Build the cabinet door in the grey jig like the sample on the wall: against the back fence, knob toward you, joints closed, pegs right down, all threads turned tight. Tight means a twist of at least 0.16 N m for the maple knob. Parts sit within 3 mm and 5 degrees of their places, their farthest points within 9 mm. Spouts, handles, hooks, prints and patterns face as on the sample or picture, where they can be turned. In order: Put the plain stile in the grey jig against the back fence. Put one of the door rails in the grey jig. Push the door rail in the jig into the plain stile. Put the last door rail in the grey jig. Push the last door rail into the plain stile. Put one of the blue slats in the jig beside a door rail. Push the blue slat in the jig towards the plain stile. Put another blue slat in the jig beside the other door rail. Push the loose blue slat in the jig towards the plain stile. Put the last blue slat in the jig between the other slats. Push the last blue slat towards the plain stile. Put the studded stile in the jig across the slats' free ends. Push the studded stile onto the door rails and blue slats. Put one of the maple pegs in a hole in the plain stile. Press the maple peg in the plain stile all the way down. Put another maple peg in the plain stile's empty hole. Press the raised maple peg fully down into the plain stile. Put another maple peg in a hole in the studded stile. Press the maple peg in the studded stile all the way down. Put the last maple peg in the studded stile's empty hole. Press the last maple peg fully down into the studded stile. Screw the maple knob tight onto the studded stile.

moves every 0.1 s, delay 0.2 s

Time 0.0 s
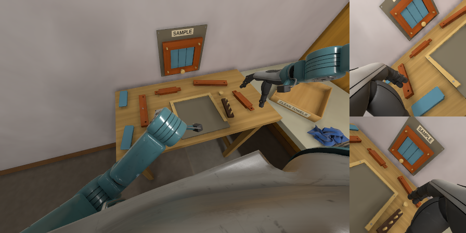C555 R580594340500600500468500595096t515488623i521606624m504606625e614495273 L489609309500600500532500405096t515512623i521394624m504394625e447601251

hold
R500502500 L500502500e497501503
R500509500e502511499 L500509500e496507504
R500517500e504520498 L500517500e499517502
R500523500e505528498 L500523500e502524498
R500527501e507533499 L500528500e503527495
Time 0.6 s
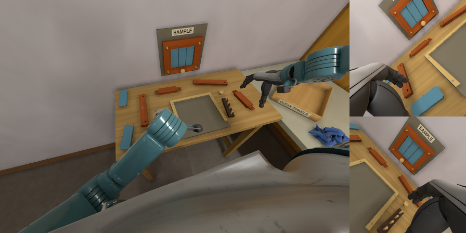C555 R580595339500600500468500595096t515488623i521606624m504606625e615496273 L490610308500600500532500405096t515512623i521394624m504394625e446601251

R500526500e506531499 L500528501499500500500e502525496
R500522500e503525499 L500525501e501523499
R500520500e501522499 L500523501499500499500e500522501
R500520500e500521499 L500523501499500499500e500522501
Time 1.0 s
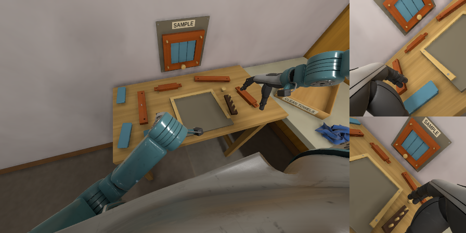C555 R581596338500600500468500595096t515488623i521606624m504606625e618500270 L490612306500600499532499405096t515512623i521394624m504394625e447602248

R500519500e500521499 L499523501e500522502
R500518500e500520498 L500522501499500500500e500522503
R500514500e497515497 L500517500e502521505
R500507499e498508497 L500509500499500500500e502512504
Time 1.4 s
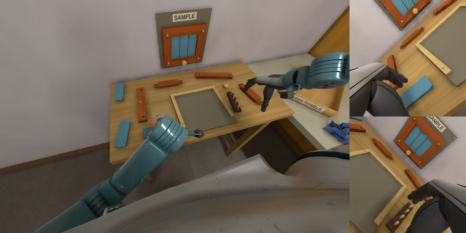C555 R582595335500600500468500595096t515488623i521606624m504606625e619498267 L491613304501600497532497405096t515512623i521394624m504394625e448602246

Re500503498
hold
hold
hold
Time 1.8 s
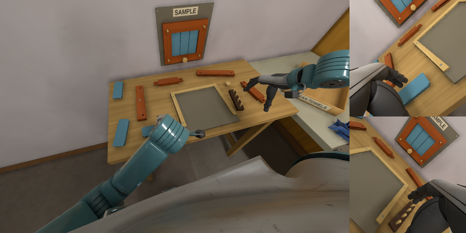C555 R582594334500600500468500595096t515488623i521606624m504606625e619498265 L491612303501600497532497405096t515512623i521394624m504394625e449602246

hold
B501496500
L500500500 B504486499
B508475497
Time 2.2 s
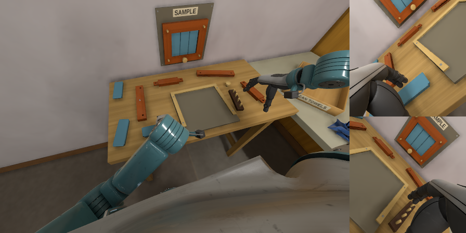C555 R582594334500600500468500595096t515488623i521606624m504606625e619499265 L491612304501600497532497405096t515512623i521394624m504394625e449602246

B512464496
B514455495
B516448494
B518444494
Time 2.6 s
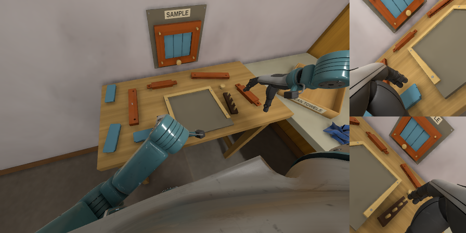C555 R582594334500600500468500595096t515488623i521606624m504606625e616499264 L491612303501600497532497405096t515512623i521394624m504394625e446602244

B519441494
B519439493
B518440493
B517444494
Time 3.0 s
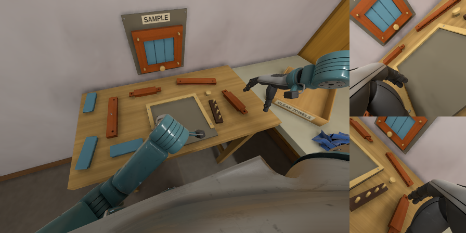C555 R582594334500600500468500595096t515488623i521606624m504606625e619499265 L491612303501600497532496405096t515512623i521394624m504394625e449602246

B515450495
B513458496
B511466496
B508476497
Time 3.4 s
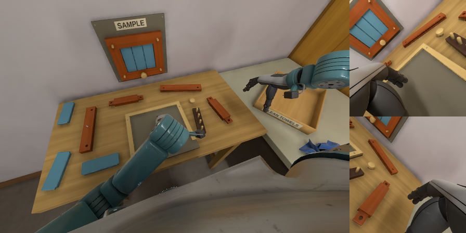C555 R582594334500600500468500595096t515488623i521606624m504606625e617498264 L491612303500600496532496405096t515512623i521394624m504394625e447602245

B504487499
hold
hold
hold
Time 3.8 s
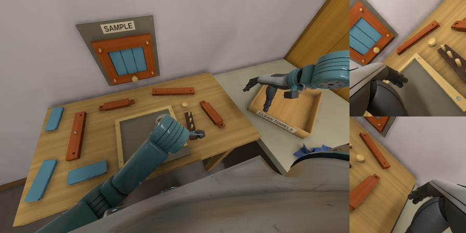C555 R582594334500600500468500595096t515488623i521606624m504606625e619498265 L491612303500600496532497405096t515512623i521394624m504394625e449602246

hold
hold
hold
hold
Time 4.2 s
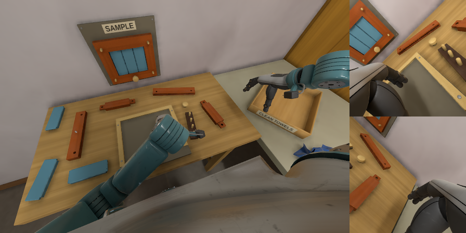C555 R582594334500600500468500595096t515488623i521606624m504606625e619499265 L491612303501600497532497405096t515512623i521394624m504394625e448602246

R493502504501501500500t500505501i500495501m500495500 L492500500500501500500
R484504510t500510501i500490501m500489500 L481499499501502500500e479501500
R472507517501503501500t500511501i500488501m500488500 L468498498501503500500e461500502
R463510521501504500500t500511500i500490500m500489500 L458497498501505500500e455499498
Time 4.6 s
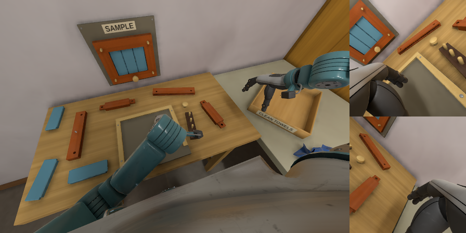C555 R578595336500600501469499595093t515493624i521600625m504601625e620503267 L487612303500600497530497405096t515512623i521394624m504394625e444603246

R463510522501504500500t500509501i500495501m500498500 L458498498500505500500e460500492
R467508520501503500500t500501500i500499500m500499500 L462498498500504500500
R470508519501503500500t500504500i500498500m500498500 L465498498500504500500
R469509520501504500500t500500499i500502499m500498500e487595518 L462498498500504500500
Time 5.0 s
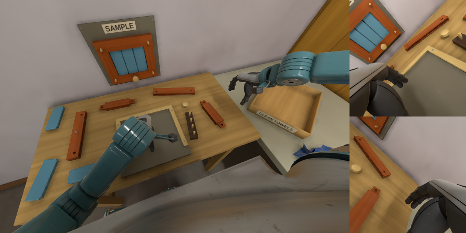C555 R562599347500600502475498597074t515503625i521591626m504593625e625528277 L468611303501600498523498403096t515512623i521394624m504394625e427603243

R464510521501504501500t500501500i500501500m500499500 L458498498500504501500
R458510524501504500500t500499500i500499500m500499500 L454498498500505501500
R454512526501504500500i500498500 L449497498500506500500
R451512527501505500500 L446497497501506500500
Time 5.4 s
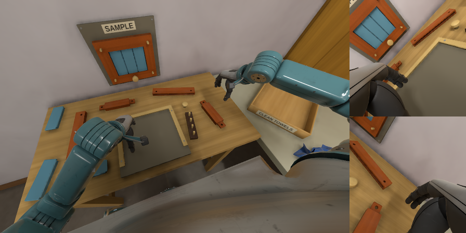C555 R546603357499600503481497598072t515504624i521591626m504591625e614564287 L450610302500600498516498401096t515512623i521394624m504394625e413601236

R451512528501505500500m500499500 L445497497501506500500e458483470
R451512528502505500500 L445497497500506500500
R452513528502505500500 L445497497500505500500
R452513528502505500500 L447497497501505500500
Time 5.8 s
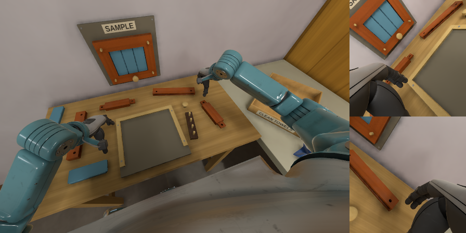C555 R528608368499600504487496599071t515504624i521590626m504590625e590578301 L429609301500600499508499400096t515512623i521394624m504394625e395595224

R452513528501504500500 L449497497501505500500
R453513527501504501500 L456498498500505500500
R456514526502505501500 L468498498500504500500
R466517521502504501500 L480499499
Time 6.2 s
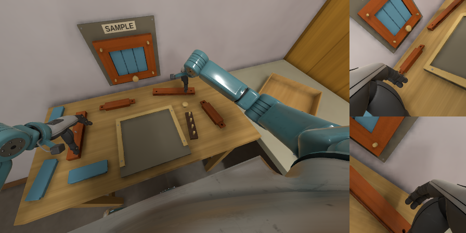C555 R508613380500600504494496600071t515504624i521590626m504590625e566580309 L408607300500600500500500400096t515512623i521394624m504394625e384586213

R481521512 L491500500
R494519505 L498500500
R500511501
hold
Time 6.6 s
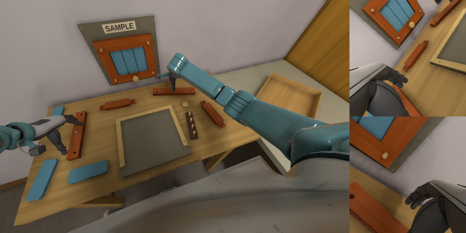C555 R498620386500600506498494600071t515504624i521590626m504590625e554580310 L402607300500600500498500400096t515512623i521394624m504394625e382583211

hold
hold
R502507500t500504500i500496500m500495500
R502513500
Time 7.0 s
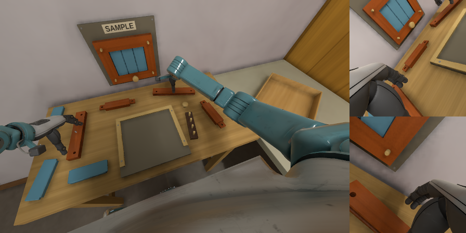C555 R498621386500600506497494600071t515504624i521590626m504590625e554581310 L402607300500600500498500400096t515512623i521394624m504394625e382583211

R502515500t500504500i500496500m500495500
R501514500500500499500t500504500i500495500m500495500
R500513500t500504500m500495500
R500511500t500504500i500495500m500495500
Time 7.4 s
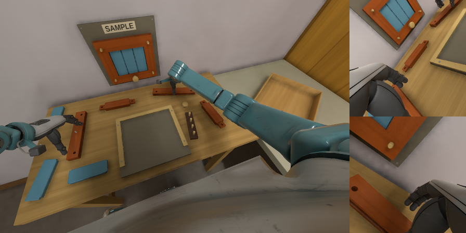C555 R499627386500600506498494600061t515508624i521585625m504584625e554582309 L402607300500600500498500400096t515512623i521394624m504394625e382584211

R500507500t500504500i500495500m500495500
Rt500504500i500495500m500495500
Rt500504500i500495500m500495500
Rt500504500i500495500m500495500
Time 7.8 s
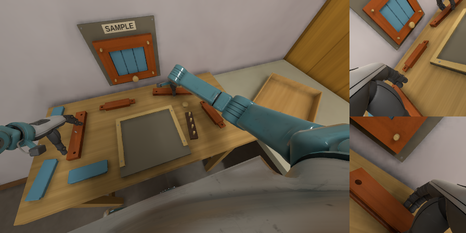C555 R499630386501600506497494600050t515513624i521578626m504578625e553583308 L402607300500600500498500400096t515512623i521394624m504394625e382584211

Rt500504500i500495500m500495500
Rt500504500i500495500m500495500
Rt500499500i500494500m500500499
Rt500512498i500493498m500496498
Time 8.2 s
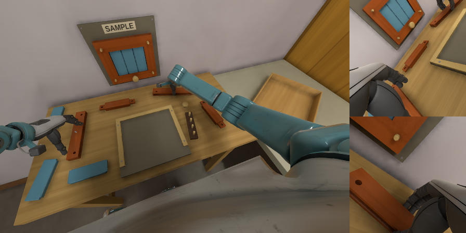C555 R499630386500600506497494600042t515516625i521573626m504573626e553583308 L402607300500600500498500400096t515512623i521394624m504394625e382584211

Rt502526494i500486496m500493497
Rt503537489i499480494m500489497
R500498500t503534490
R500491500t503533490i499478493m500487496e504495504
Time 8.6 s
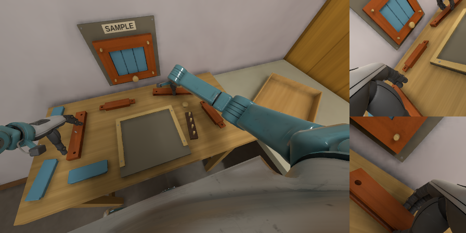C555 R499630386501600506498494600038t515519624i521571625m504572625e553583308 L402607300500600500498500400096t515512623i521394624m504394625e382584211

R500481500
R497472495i500477493
R491467488500498499500
R482475475500496499500
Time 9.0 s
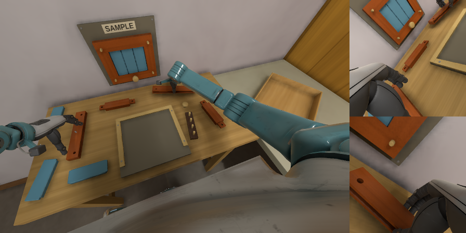C555 R498621384501600506497494600037t516520624i521572625m504572625e555581310 L402607300500600500498500400096t515512623i521394624m504394625e382584211

R474488463500494499500
R470497456499493499500
R469499456500492499500
R469500456500492499500
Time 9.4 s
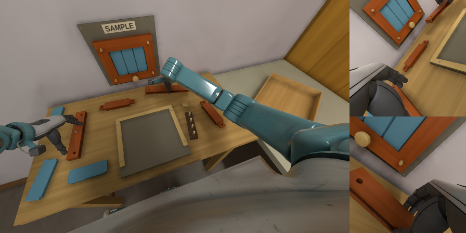C555 R487616369501600506488494599037t516520624i521571625m504572625e553583308 L402607300500600500498500400096t515512623i521394624m504394625e382584211

R470500456500493499500e487507493
R470500455499493499500e485506493
R470500456500493499500e483506492
R471500459500493499500
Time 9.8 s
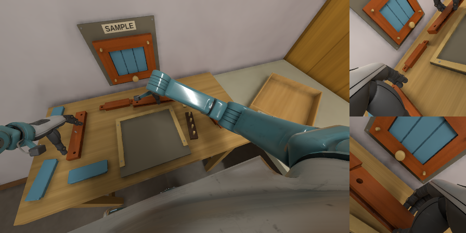C555 R473616350502600507477494597037t516520624i521571625m504572625e548587304 L402607300500600500498500400096t515512623i521394624m504394625e382584211

R474502463500494499500
R483509475499496500500
R492514489
R498510497500499500500
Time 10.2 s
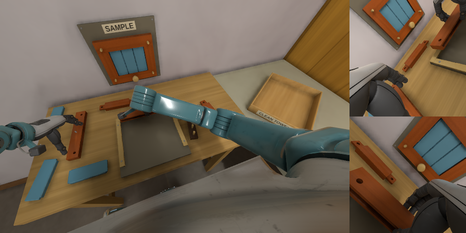C555 R464619337503600507470494595037t516520624i521571625m504572625e541590300 L402607300500600500498500400096t515512623i521394624m504394625e382584211

hold
R500500500
hold
hold
R501501499502499501500
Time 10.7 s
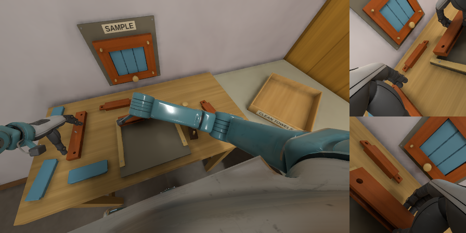C555 R464620336503600507469494595037t516520624i521571625m504572625e541591299 L402607300500600500498500400096t515512623i521394624m504394625e382584211

R501503498505499501500
R501506498505499501500
R500509499503499501500
R500510500
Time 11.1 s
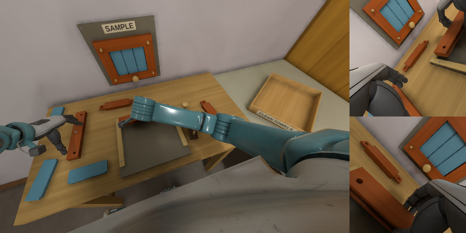C555 R464622336501599512468489594037t516520624i521571625m504572625e543592298 L402607300500600500498500400096t515512623i521394624m504394625e382584211

R500510500501500500500
R498507499
R497504499500500501500
R499503500499500502500
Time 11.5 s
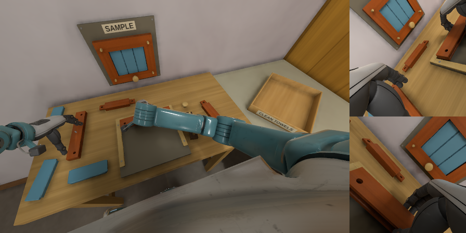C555 R464626336501599514468487594037t516519624i521571625m504572625e543593297 L402607300500600500498500400096t515512623i521394624m504394625e382584211

R502504500499500503500
R501503500499500503500
hold
R500501500
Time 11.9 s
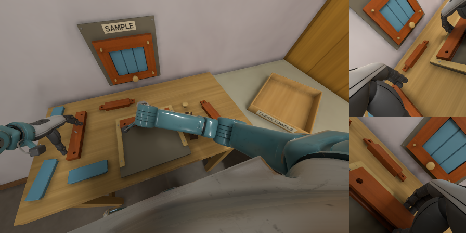C555 R463627336497599513469487594037t516519624i521571625m504572625e545594296 L402607300500600500498500400096t515512623i521394624m504394625e382584211

hold
Rt501525494i499483496m501490497 L501500502t500498501i500502501m500503500
Rt500509499i500494499m500496499 L503501510500499500500t500492501i500508501m500508500
R500500500t500499500i500501500m500501500 L506503520500498500500t500489501i500511501m500512500
Rt500499500i500501500 L509505532500496500500t500488500i500513500m500512500
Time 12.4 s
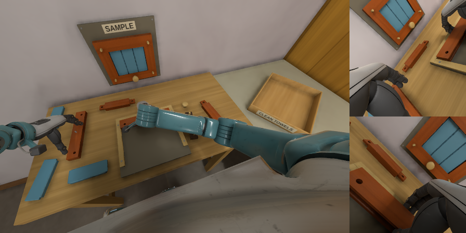C555 R464627336497599513469487594039t515518624i521572625m504572625e545594296 L403607303500600500499500400092t515507624i521400626m504399625e383584213

Rt500499500i500502500m500502500 L512507543500494500500t500496501i500501500m500501500
Rt500499500i500502500m500502500 L514507550500493500500t500484501i500509501m500505500
R500498501t500496500i500506500m500506500 L516507553500493500500t500498500i500501500m500501500
R500491501t500490500i500511500m500511500 L516507555501493500500t500488500i500509500m500505500
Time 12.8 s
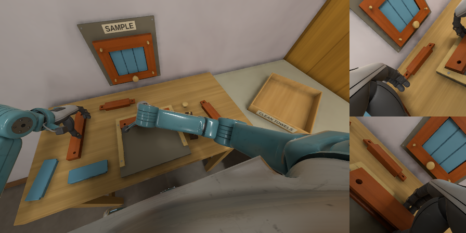C555 R464627336497599513469487594043t515516624i521574625m504575625e545594296 L408610319500600499507499400076t515497625i521407626m504406625e390588230

R502481500499500499500t500489500i500512500m500511500e500493508 L516508555501493500500t500505499i500498499m500502500
R511473501498498499500t500493500i500508500e507491512 L515508554501493501500t500497500i500502500m500503500
R522471504497496499500e519491513 L515508554501493501500t500506499i500497500m500501500
R537478506497495499500e535494510 L515509552501493500500
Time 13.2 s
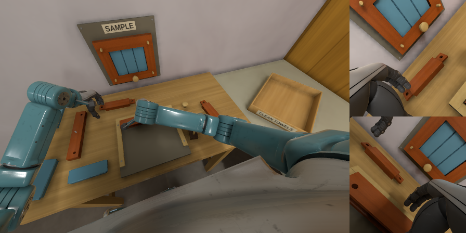C555 R467618336498599511467489594066t515506624i521587626m504586625e546592299 L416613345500600499518499402066t515492625i521412626m504410625e402587251

R549487507497493499500e549495506 L514510546501494500500
R554492507497492499500e557493502 L509515529501496500500
R554493507497492499500e558489500 L503518513501498501500
R553493507497492499500e557485497 L500514503
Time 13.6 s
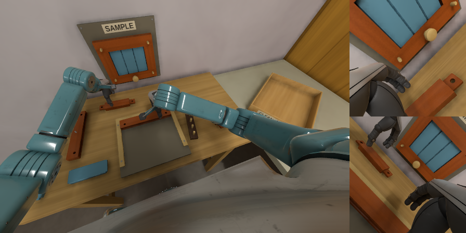C555 R487613338498600507457493590066t515506624i521587626m504587625e565589302 L420619361500600499525499403071t515496624i521410626m504411625e414580266

R553493507498492499500e557480493
R554493508498492499500
R553493508497492499500
R550494507497492499500 L499501500
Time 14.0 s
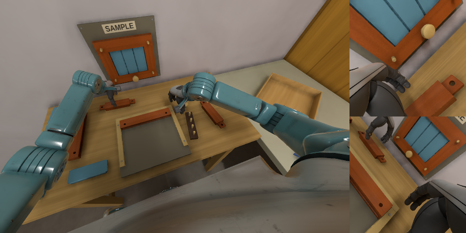C555 R511610341499600503446497584066t515506624i521587626m504587625e590581299 L420621361499600500525500403071t515497624i521410626m504411625e416581266

R546494506498493499500
R536495505498495499500
R525496504499497499500
R513498502500498499500
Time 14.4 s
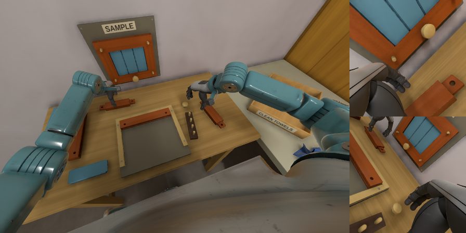C555 R527608343499600500439499579066t515506624i521587626m504587625e608568293 L420621361500600500526500403071t515497624i521410626m504411625e416581266

R504500501
hold
hold
hold
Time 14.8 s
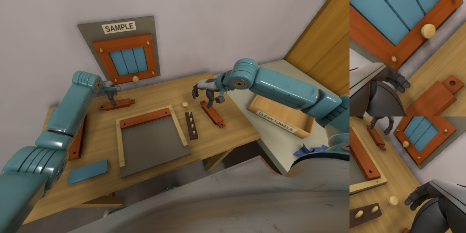C555 R530607344500600500437500578066t515506624i521587626m504587625e610566291 L420621361500600500526500403071t515497624i521410626m504411625e416581266

hold
L500506500t500494500i500503500m500505500
L500512500500499499500
L500514499t500494500i500503500m500505500
L500512500t500495500i500503500m500505500
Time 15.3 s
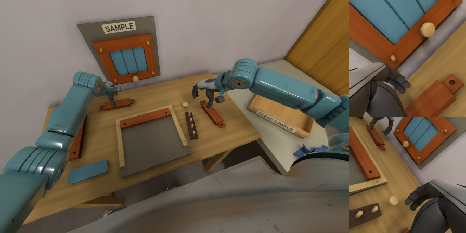C555 R530607344500600500437500578066t515506624i521587626m504587625e610566291 L420625361500600500526500404063t515492624i521413626m504415625e416581266

L501512500t500495500i500503500m500505500
L501511500t500496500i500504500m500505500
L500507500t500496500m500505500
Lt500496500i500504500m500505500
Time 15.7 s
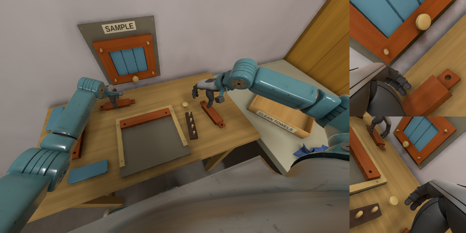C555 R530607344500600500437500578066t515506624i521587626m504587625e610566291 L420629361500600500526500404053t515487624i521417626m504420625e417582265

Lt500496500i500504500m500505500
Lt500496500i500504500m500505500
Lt500496500i500505500m500505500
Lt500501500i500505500m500500499
